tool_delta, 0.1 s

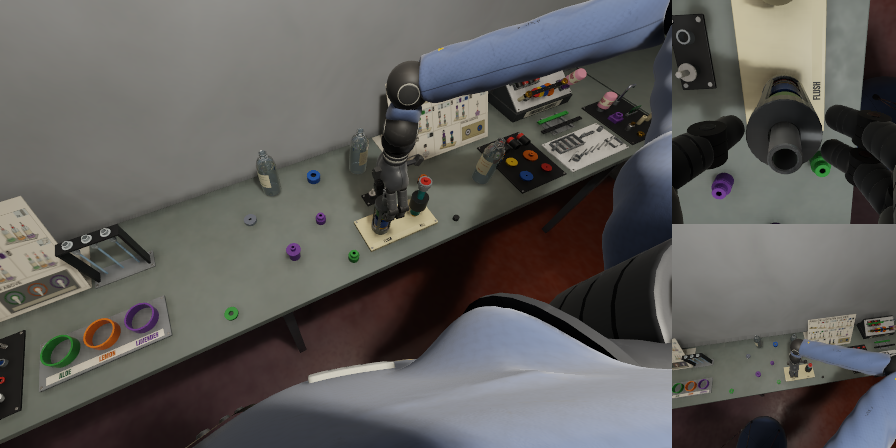R 139 739 554, 0 100 0, 32 0 -95, 63, tips 0 -43 177, 15 42 178, -15 42 178. Base. Head -21 57. Camera 891, 0 84 54, 100 0 0

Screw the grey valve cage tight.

R500501500500500453501t500500500i500500500m500501500 B500500500 E501500
